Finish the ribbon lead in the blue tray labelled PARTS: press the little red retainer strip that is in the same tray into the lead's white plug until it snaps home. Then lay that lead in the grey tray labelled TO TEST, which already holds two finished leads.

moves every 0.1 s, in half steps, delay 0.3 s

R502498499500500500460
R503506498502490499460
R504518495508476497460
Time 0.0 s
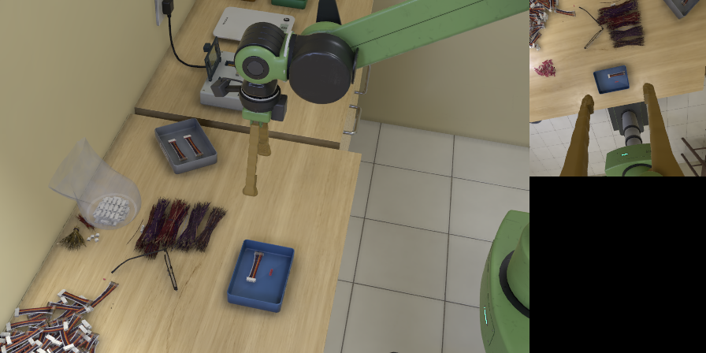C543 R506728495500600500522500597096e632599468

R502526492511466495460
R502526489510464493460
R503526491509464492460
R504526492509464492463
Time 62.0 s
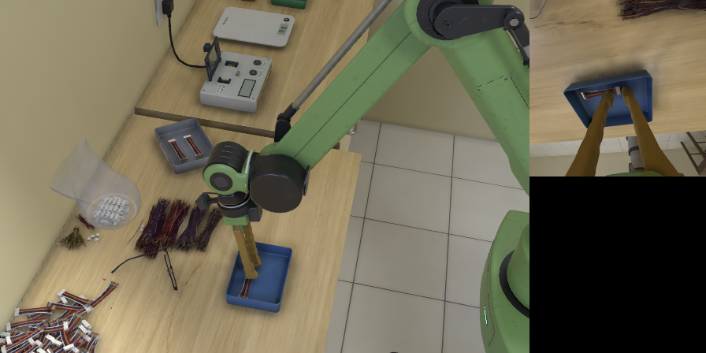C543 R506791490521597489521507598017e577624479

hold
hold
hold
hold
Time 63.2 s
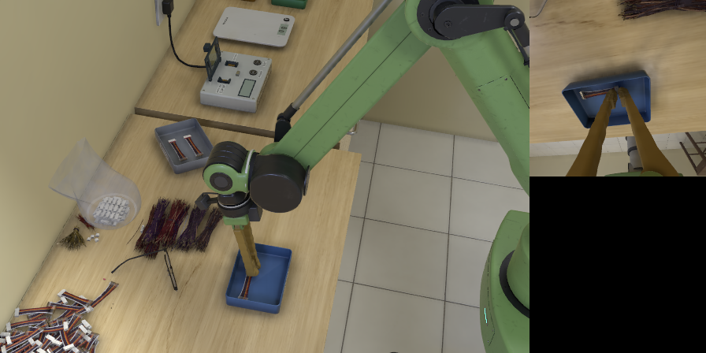C543 R506791490521597489520507598003e577624479

hold
R500494500
R501480502
R501456504
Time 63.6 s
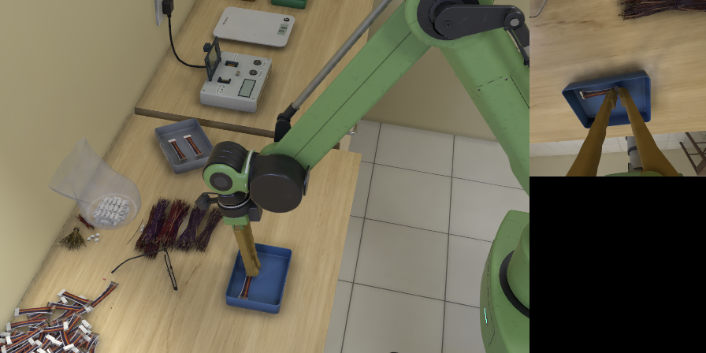C543 R506791490521597489520507598003e577624479

R498438508
R490430524501498502500
R482434544501494502500
R472454570500486500500
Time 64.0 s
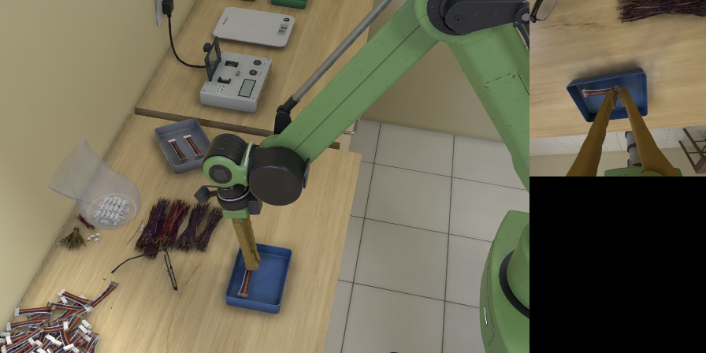C543 R506787490521597489520507598003e580622479

R463476588500482500500
R458486599501480502500
R459488600501480502500
R460490597503480501500
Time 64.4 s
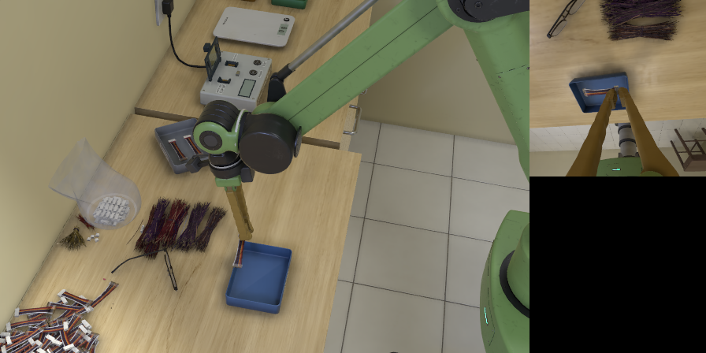C543 R502774499521597490515507599003e586617481

R459490600503478501500
R460490597501478502500
R460494597501480502500
R458496601501480502500
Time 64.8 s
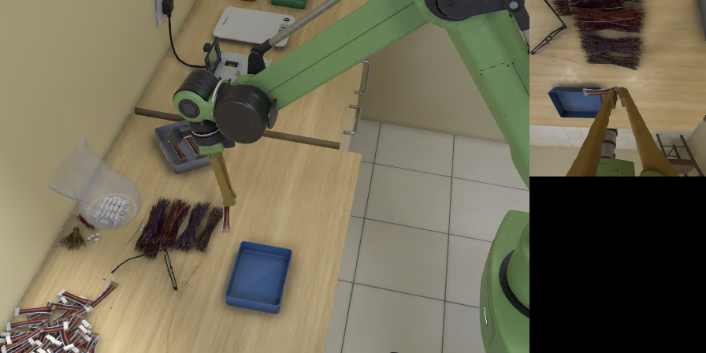C543 R491772523523597493499508600003e582622489

R460498597503480501500
R460500597503478501500
R458502599501478502500
R459502600501480502500
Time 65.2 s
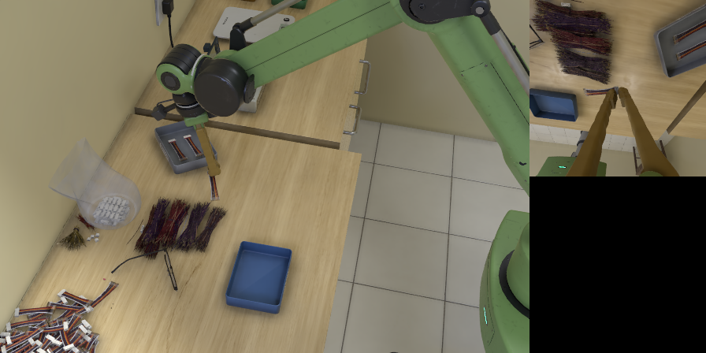C543 R482770545523597496484508598003e576629497

R460504597502480503500
R457506597503480501500
R460506597503480501500
R466518581501484502500
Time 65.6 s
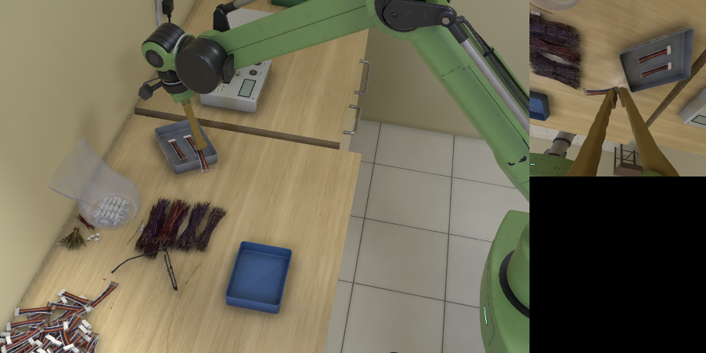C543 R474771566524597499469508595003e570639507

R476526560501490502500
R485520535503494501500
R495506511
hold
